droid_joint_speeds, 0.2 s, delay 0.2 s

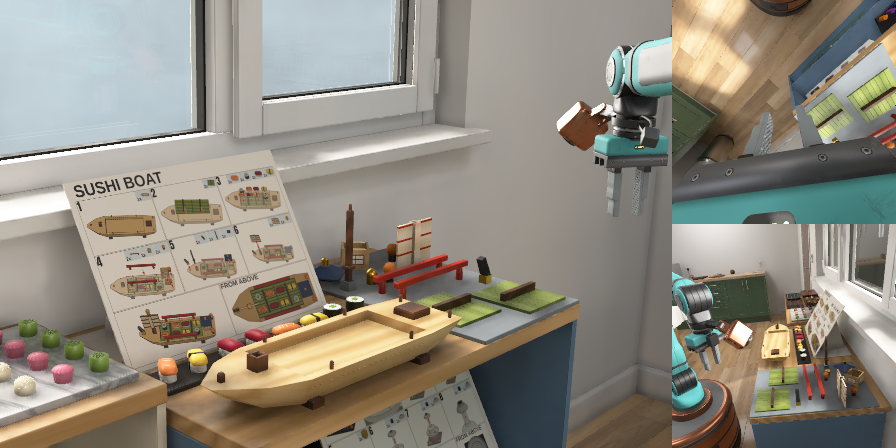R joints 39 -3 103 0 81 -14, 497 -352 206, -1 0 -100, 41 91 0, 34. Camera -448 1062 596, 74 -62 -25, -64 -77 2

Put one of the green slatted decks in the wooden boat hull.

[-0.23, 0.25, -0.03, -0.02, -0.24, 1.42, 0.69]
